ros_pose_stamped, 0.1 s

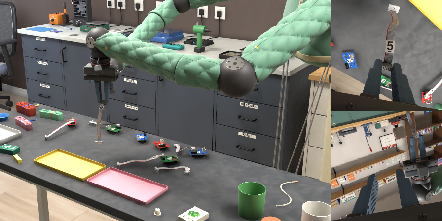R 917 -114 1000, 36 93 0, -93 36 0, 29. L 898 112 994, -2 -4 -100, 93 -36 0, 16. Camera 942 1724 1521, -15 -93 -34, -99 16 0
right_pose: {position: {x: 0.9171, y: -0.1141, z: 1.0001}, orientation: {x: -0.397, y: 0.584, z: 0.401, w: 0.584}}
right_gripper: {position: 0.0289}
left_pose: {position: {x: 0.8984, y: 0.1116, z: 0.9941}, orientation: {x: 0.824, y: 0.566, z: -0.019, w: 0.010}}
left_gripper: {position: 0.0159}

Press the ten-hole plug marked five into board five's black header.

right_pose: {position: {x: 0.9171, y: -0.1149, z: 0.9994}, orientation: {x: -0.397, y: 0.584, z: 0.401, w: 0.584}}
left_pose: {position: {x: 0.9059, y: 0.0899, z: 1.0044}, orientation: {x: 0.899, y: 0.438, z: -0.015, w: 0.010}}
left_gripper: {position: 0.0000}
